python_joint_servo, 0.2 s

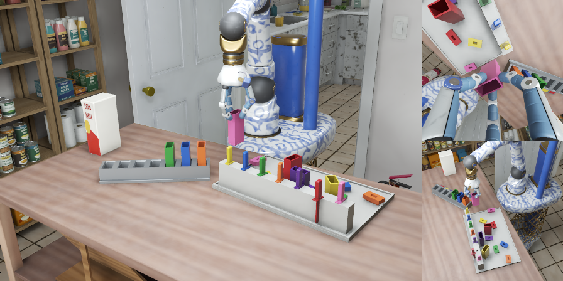R joints -21 8 -1 95 0 77 84, 443 136 1179, 0 0 -100, 43 -90 0, 25, tips 0 -21 146, 18 10 146, -18 11 146. Torso joints 580. Base. Camera 1477 826 1611, -74 -56 -38, -59 81 -4
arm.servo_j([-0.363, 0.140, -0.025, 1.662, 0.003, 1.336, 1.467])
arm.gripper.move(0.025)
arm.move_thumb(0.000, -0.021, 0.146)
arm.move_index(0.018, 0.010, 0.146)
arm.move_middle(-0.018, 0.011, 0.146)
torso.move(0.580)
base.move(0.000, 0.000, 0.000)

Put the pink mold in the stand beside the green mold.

arm.servo_j([-0.274, 0.178, -0.060, 1.586, 0.003, 1.378, 1.195])
arm.gripper.move(0.011)
arm.move_thumb(0.000, -0.010, 0.142)
arm.move_index(0.004, 0.002, 0.139)
arm.move_middle(-0.005, 0.003, 0.140)
